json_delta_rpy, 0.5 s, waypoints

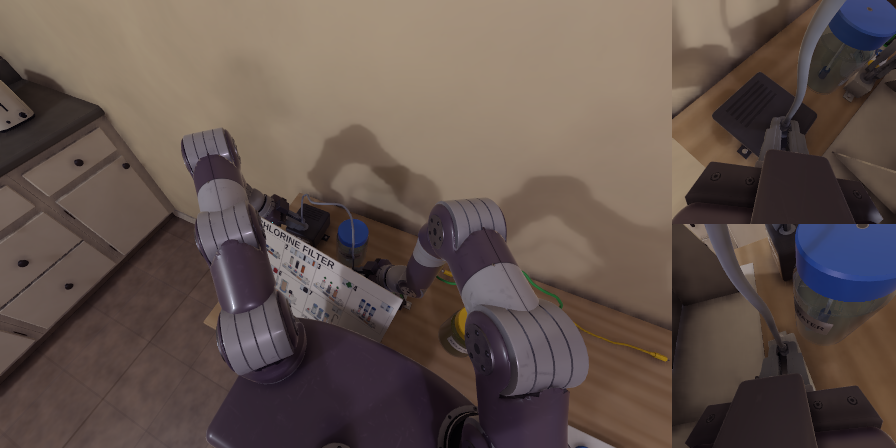R 360 132 62, 13 69 -71, 98 -19 -1, 13. L 438 367 88, 34 -61 -71, -87 -49 0, 13. Base. Camera 9 34 829, 53 25 -81, 42 -91 0

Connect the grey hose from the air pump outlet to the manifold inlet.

{"right": {"position": {"x": -0.4, "y": -2.7, "z": 23.8}, "rotation": {"roll": -0.1, "pitch": 0.1, "yaw": 0.0}, "grip": 0.30}, "left": {"position": {"x": -7.3, "y": 12.4, "z": 15.1}, "rotation": {"roll": -0.1, "pitch": -0.2, "yaw": 0.4}, "grip": 0.30}, "base": {"forward": 0.1, "left": -0.2, "turn_left": 0.0}}
